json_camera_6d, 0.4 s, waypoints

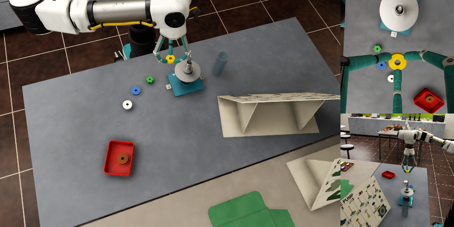R 1 -197 855, -4 37 93, 4 93 -37, 25, tips 0 -18 199, 17 10 199, -17 11 199. Base. Camera 1791, 4 -37 -93
{"arm": {"position": [0.001, -0.197, 0.855], "rotation": [0.998, -0.021, 0.053, 0.039, 0.929, -0.369], "gripper": 0.025, "thumb": [0.000, -0.018, 0.199], "index": [0.017, 0.010, 0.199], "middle": [-0.017, 0.011, 0.199]}, "base": [0.000, 0.000, 0.000]}

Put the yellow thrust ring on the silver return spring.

{"arm": {"position": [0.077, -0.230, 0.883], "rotation": [0.999, -0.021, 0.050, 0.038, 0.929, -0.369], "gripper": 0.011, "thumb": [0.000, -0.004, 0.195], "index": [-0.001, -0.001, 0.192], "middle": [0.000, 0.000, 0.192]}, "base": [0.000, 0.000, 0.000]}
